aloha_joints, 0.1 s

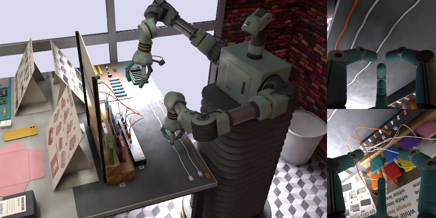R joints 134 52 -117 115 135 -92 69, 465 -258 307, 23 7 -97, 93 27 24, 72, tips 0 -44 147, 38 22 147, -38 22 147. L joints 84 0 -102 102 -127 95 132, 372 -87 38, 0 0 -100, 54 84 0, 18, tips 0 17 133, 15 -9 133, -15 -9 133. Torso joints 371. Base. Camera 1034 944 1116, -41 -70 -59, -87 49 3
[1.471, 0.000, -1.786, 1.781, -2.214, 1.651, 2.305, 0.13, 0.000, 0.017, 0.133, 0.015, -0.009, 0.133, -0.015, -0.009, 0.133, 2.333, 0.907, -2.040, 2.003, 2.362, -1.612, 1.199, 0.51, 0.000, -0.044, 0.147, 0.038, 0.022, 0.147, -0.038, 0.022, 0.147, 0.371, 0.000, 0.000, 0.000]

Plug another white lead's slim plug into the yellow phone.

[1.426, -0.006, -1.822, 1.753, -2.245, 1.614, 2.283, 0.13, 0.000, 0.017, 0.133, 0.015, -0.009, 0.133, -0.015, -0.009, 0.133, 2.333, 0.907, -2.040, 2.003, 2.362, -1.612, 1.199, 0.51, 0.000, -0.044, 0.147, 0.038, 0.022, 0.147, -0.039, 0.023, 0.147, 0.371, 0.000, 0.000, 0.000]
